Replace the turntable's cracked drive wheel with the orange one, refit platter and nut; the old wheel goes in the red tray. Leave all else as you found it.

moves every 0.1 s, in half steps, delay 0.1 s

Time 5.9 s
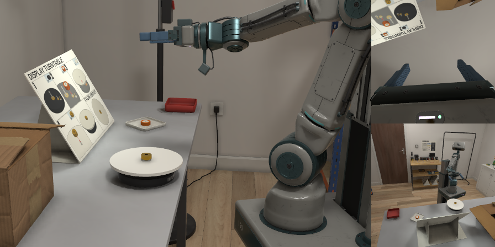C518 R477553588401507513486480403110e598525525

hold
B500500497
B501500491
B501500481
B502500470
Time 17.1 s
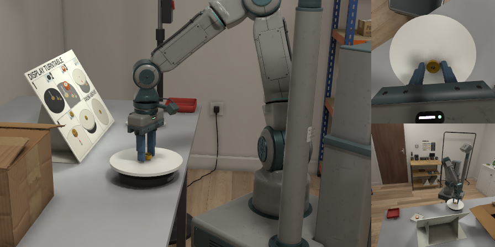C518 R478634580500600499443499418038e552527587

R500498502500610500500
R500498500500612500500
R500500500500612500500
R500500502500612500500
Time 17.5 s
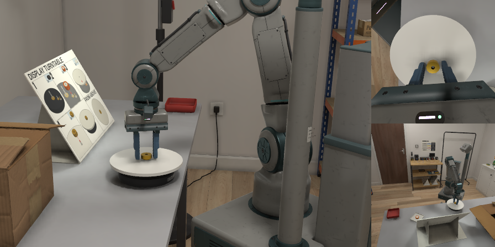C518 R478634580500600499403500477038e550524578

R500500500500612498500
R500500498500610498500
R500500500500610500500
R502498500500612500500
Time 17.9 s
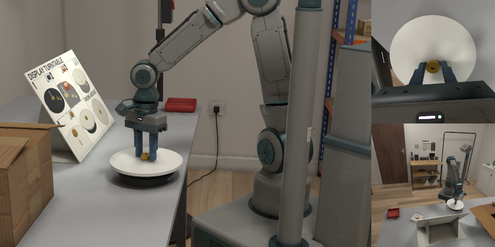C518 R478634580500600499425501566038e549524573

R500500500500612500500
R500500500500610498500
R500500500500610498500
R500500500500612500500
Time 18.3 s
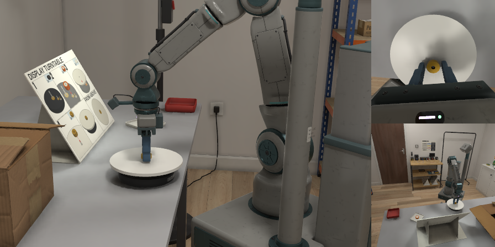C518 R478634580501600499500501600038e548523570

R500500500500612500500
R500500500500610500500
R500500500500610500500
R500500500500612500500
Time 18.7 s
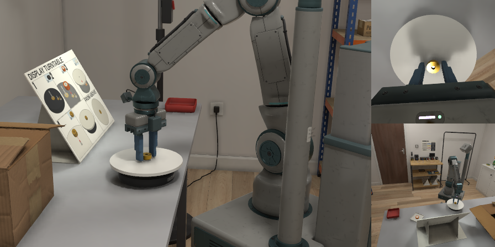C518 R478634580500600499567500574038e548523568

R500498500500612500500
R500498500500612500500
R500500500500612500500
R500500500500610500500
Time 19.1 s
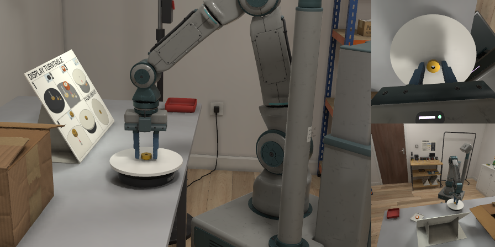C518 R478634580500600499599500488038e548523566

R500500500500610500500
R500500500500586500462
R500500500500542500500
hold
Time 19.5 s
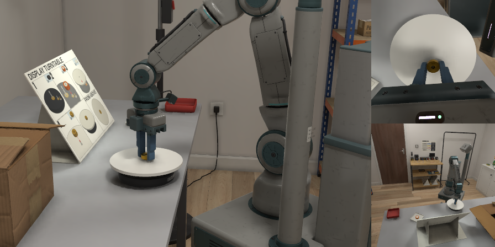C518 R478634580500600499571499430028e547523565

hold
R500500500500474500500
R500500500500430500500
R500500500500400500500
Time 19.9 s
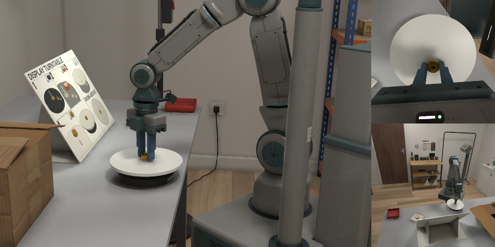C518 R478634580500600500573499431027e547523565

R500500500500390500500
R500500500500388500500
R500500500500388500500e504502513
R500500500500388500500
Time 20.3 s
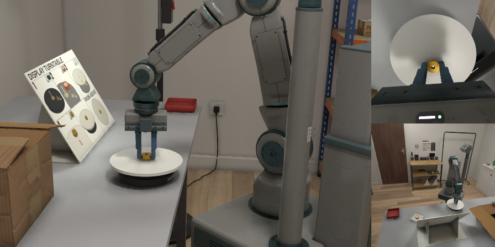C518 R479634580500600500600500504027e547523566

R500500502498388500500
R498500500500388500500
R498500500500388502500
R498500500498388502500
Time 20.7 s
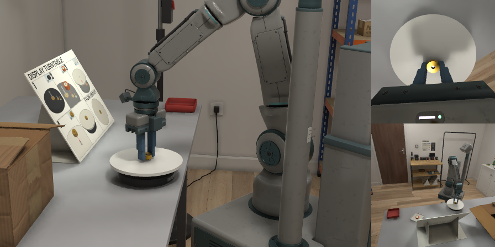C518 R479634580501600500554500584027e548523568

R498500500500388502500
R498500500500388502500
R498500500498390502500
R498500500498390502500
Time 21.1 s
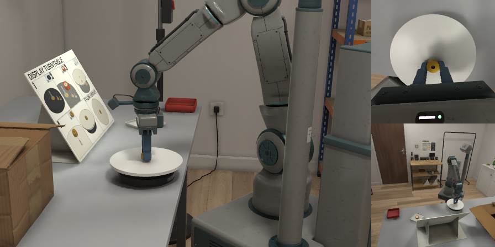C518 R479634580501600500473500596027e549523569

R498500500500388502500
R498500500500388500500e503502521
R498500500498388500500
R498500500498388502500
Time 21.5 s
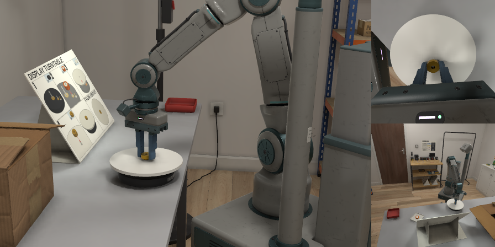C518 R479634580501600500410501544027e549524572

R498500500500388502500
R500500500500388500500
R500500500498388500500
R500500500498390502500e506508539
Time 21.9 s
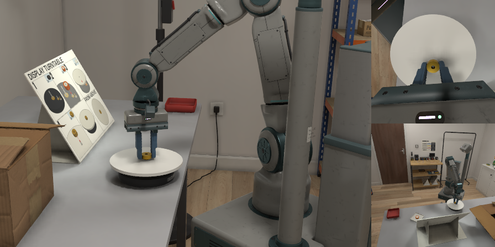C518 R478634580501600500404500471027e550524577

R500500500498390500500
R500502500498388500500
R500502498498388500500e510528575
R500502500498414500500e511536587
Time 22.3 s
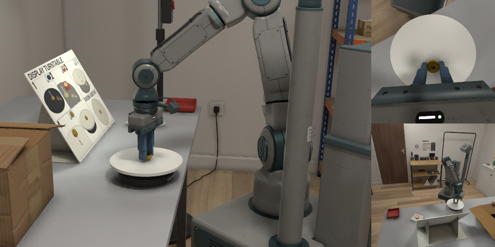C518 R478634580501600500468500405027e551526586

R500502500498460502500
hold
hold
R500502500500500500514
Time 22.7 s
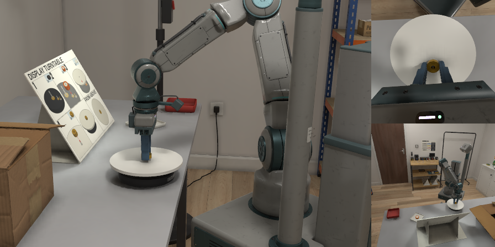C518 R478634580500600500496500400027e553531596

R500502500498500500511
hold
hold
R500500500500508500500e501502506
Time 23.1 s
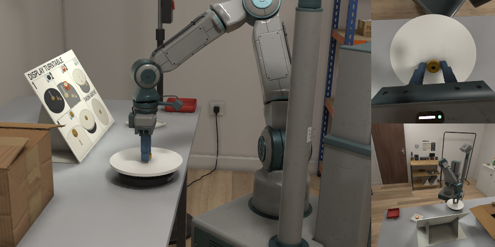C518 R478634580500600499496499400038e553531597

R500500500500548500500e500498498
R500500500500590500500
R500500498502608498500
R500498498500610498500
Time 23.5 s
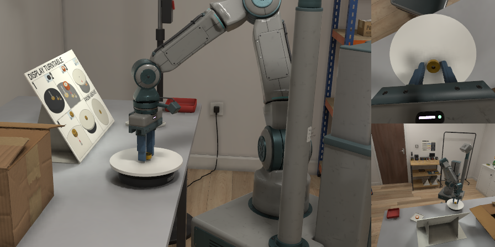C518 R478634580500600499452499412038e553530594

R500498500500610500500
R502498502500612500500
R500500500500612500500
R500500500500610498500
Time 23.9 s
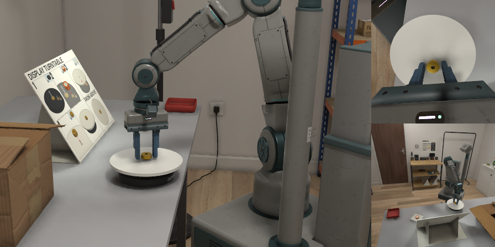C518 R478634580500600499403500478038e551525581

R500500500500610498500
R500498500500610500500
R500500500500612500500
R500500500500612498500
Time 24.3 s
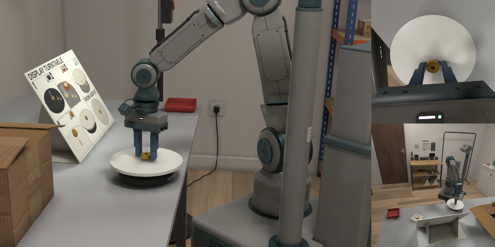C518 R478634580500600499418501558038e550524574

R500500500500610498500
R500498500500610500500
R500500500500612500500
R500500500500612498500
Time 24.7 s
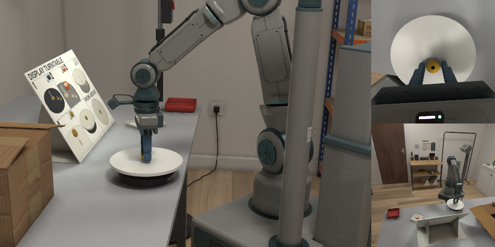C518 R478634580500600499489501599038e549523571

R500500500500610498500
R500500500500610500500
R502500500500612500500
R500500500500612500500
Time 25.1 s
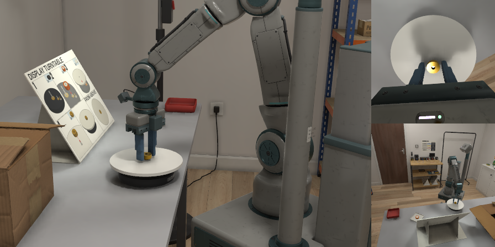C518 R478634580500600499559500581038e548523568

R500500500500612500500
R500500500500612500500
R500500500500610500500
R500500500500610500500
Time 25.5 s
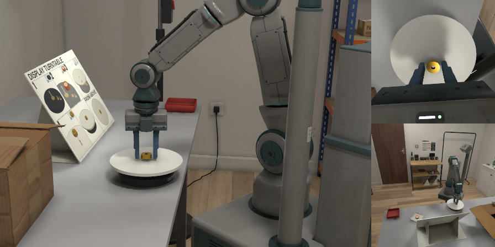C518 R478634580500600499600500499038e548523567

R500500500500612500500
R500500500500604500462
R500500500500564500500
R500498500500522500500
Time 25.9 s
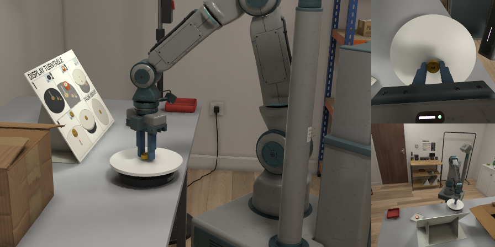C518 R478634580500600499571500429028e548523565

hold
R500498500500492500500
R500498500500452500500
R500498500500410500500
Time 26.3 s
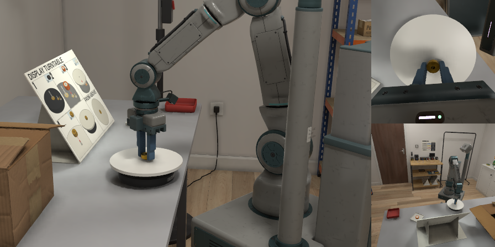C518 R478634580500600499569500428028e548523565

R500498500500390500500
R500498500500386500500e502502512
R500498500500386500500
R500498500500386500500
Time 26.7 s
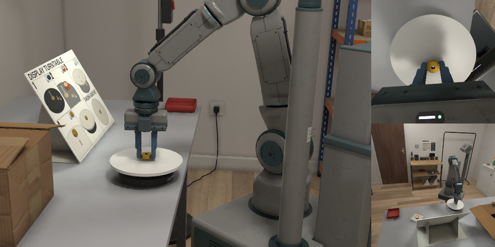C518 R479634580500600499600500496028e548523567

R500498500500386500500
R500498500500386500500
R500498500500386500500
R500498500500388502500
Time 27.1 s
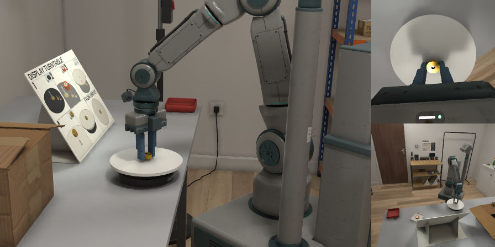C518 R479634580501600500560500580028e548523568

R500500500500388502500
R500500500500386500500
R500500500500386500500e503502519
R500500500500386500500
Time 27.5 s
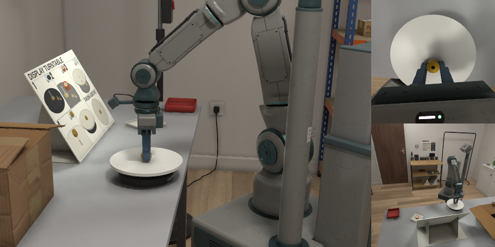C518 R479634580500600500479500598028e549523570

R500500500500386500500
R500500500500386500500
R500500500500386500500
R500500500500386500500
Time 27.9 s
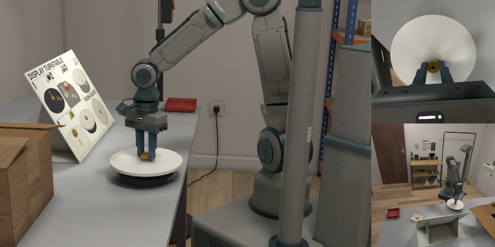C518 R479634580500600499418501557028e550524574

R500500500500386500500
R500500500500386500500e507508533
R500500500498388500500
R500500500498388500500
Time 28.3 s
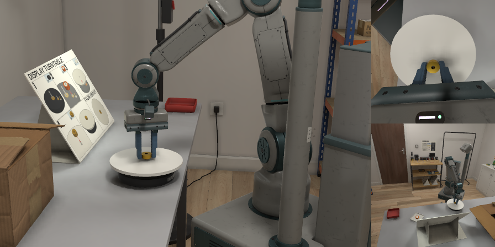C518 R478634580500600500407500464028e551525579

R500500500500386502500
R500500500500386502500
R500500500498386500500
R500500500498394500500
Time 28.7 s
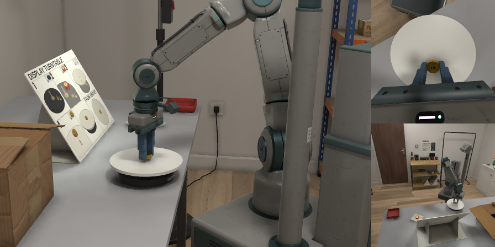C518 R478634580500600500467500406028e552528589

R500500500498436502500
R500500500498478502500
hold
hold
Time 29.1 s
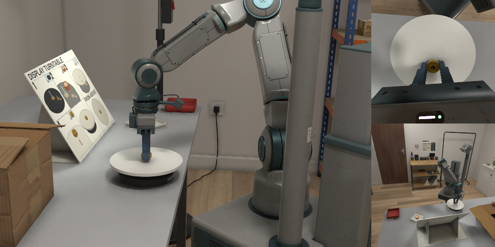C518 R478634580500600499507499400028e553532599

R500500500500502500515
R500500500500502500510
hold
hold
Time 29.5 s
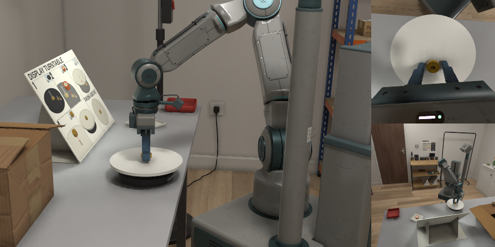C518 R478634580500600499506499400041e553532598

R500500500500508500500e499504508
R500500500500546498500e498500500
R500500500500588498500
R500500498500608500500
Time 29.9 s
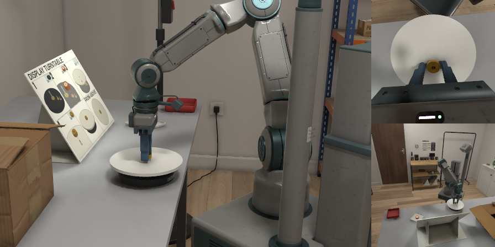C518 R478634580501600499482499402038e553532599

R500500498500610500500e494468426
R500500502500610500500
R500498500500612500500
R500498500500612500500
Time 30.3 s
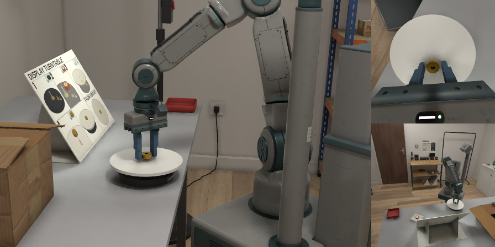C518 R478634580500600499414500448038e551526584

R500498500500610498500
R500500500500610498500
R500500500500610500500
R500500500500612500500
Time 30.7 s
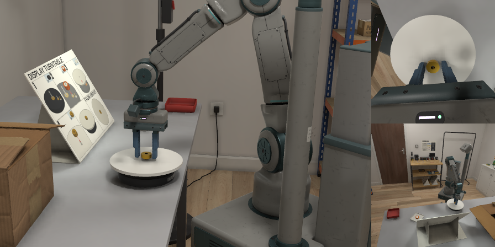C518 R478634580501600499402501519038e550524576

R500500500500612498500
R500500500500610498500
R500500500500610500500
R502498500500612500500
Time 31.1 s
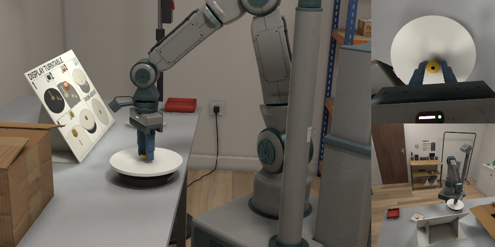C518 R478634580501600499449501586038e549523572

R502500500500612500500
R500500500500610498500
R500500500500610498500
R500500500500612500500
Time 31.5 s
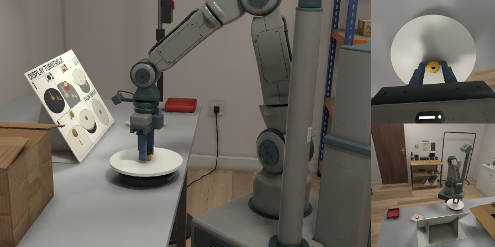C518 R478634580501600499541500591038e549523569

R500500500500612500500
R500500502500612500500
R500500502500612500500
R500498500500612500500
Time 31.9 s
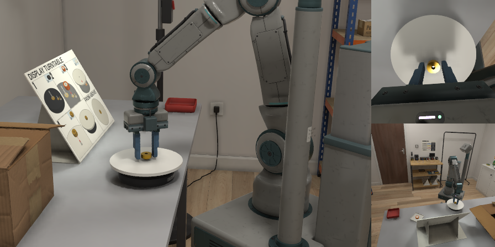C518 R478634580500600499595500530038e548523567

R500498500500610500500
R500500500500610500500
R500502500500604500462
R500500500500564500500
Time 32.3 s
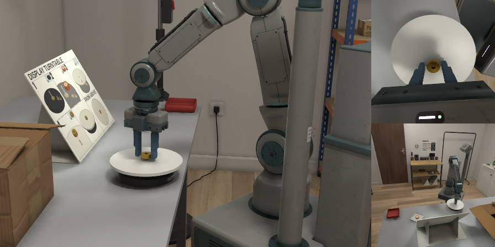C518 R478634580500600499586500449036e548523566

R500500500500522500500
R500500500500504500500
R500500500500492500500
R500500500500452500500
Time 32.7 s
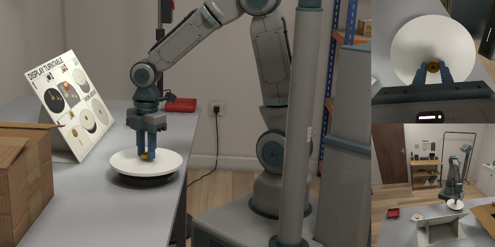C518 R479634580500600499575499434029e548523565

R500500500500412500500
R500500500500392500500
R500500500500388500500e504502513
R500500500500388500500
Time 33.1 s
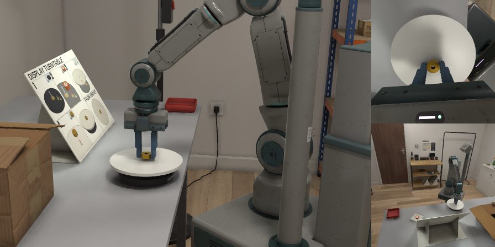C518 R479634580500600499600500494029e548523566

R500500500500390500500
R500500500500388500500
R500500500500388502500
R500500500500388502500
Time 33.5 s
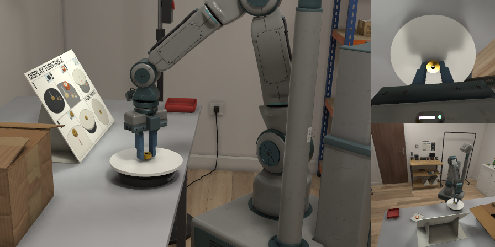C518 R479634580501600500571500571029e548523568

R500500500500388500500
R500500500500390500500
R500500500498390500500
R500500500500388500500e503502519
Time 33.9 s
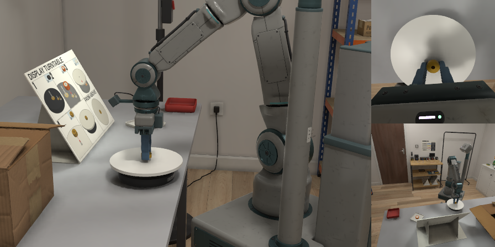C518 R479633580500600500495500600029e549523569

R500500500500388500500
R500500500498388500500
R500500500500388500500
R500500500500388500500
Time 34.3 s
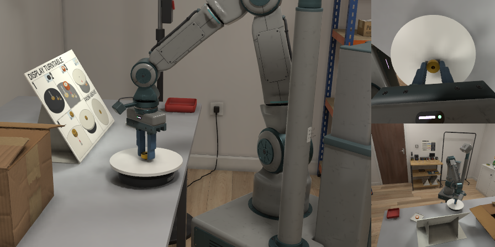C518 R479633580500600500421501562029e550524573

R500500500498388500500
R500500500498388500500
R500500500500390502500
R500500500500390502500e506510539
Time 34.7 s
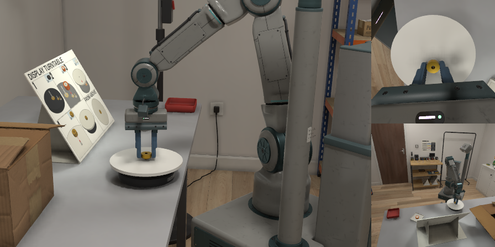C518 R479633580501600499402500482029e550524577

R500500500500388500500
R500500500498388500500
R500500500498390500500
R500500500498390502500
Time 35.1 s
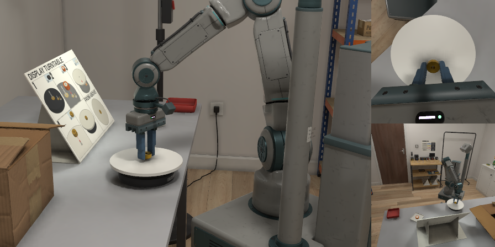C518 R479633580501600500440500420029e552527587

R500500500498396502500
R500500500500436500500
R500500500500478500500
hold
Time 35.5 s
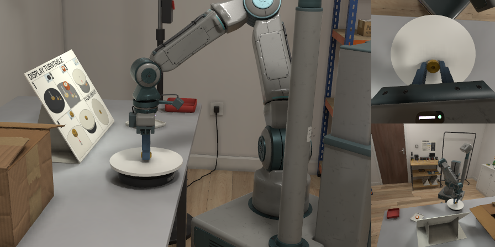C518 R479633580500600500506500400029e553532598

hold
R500500500498500500514
R500500500498500500509
hold
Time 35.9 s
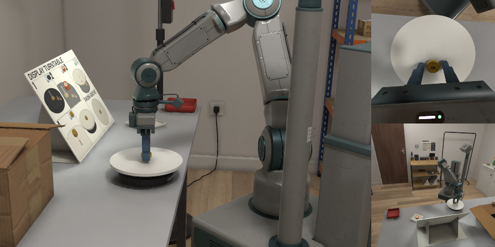C518 R478633580501600499507499400043e553532599

hold
R500500500500508500500e500500500
R500500500500548500500e499496494
R500500500500590500500
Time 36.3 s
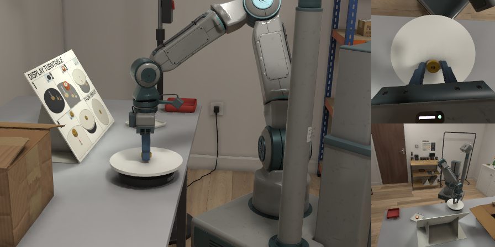C518 R478633580501600499499499400038e553532599

R500500500502608500500
R500500498502610498500e492470424
R500500500500610500500
R500498500500610500500
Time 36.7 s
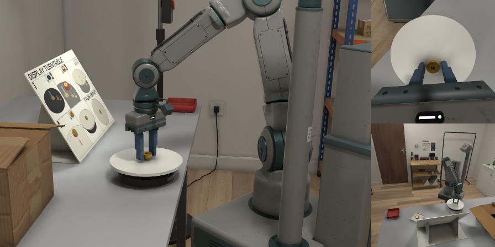C518 R478633580501600499427500431038e552527588

R500498500500612500500
R500500500500612500500
R500500500500610500500
R500500500500610498500
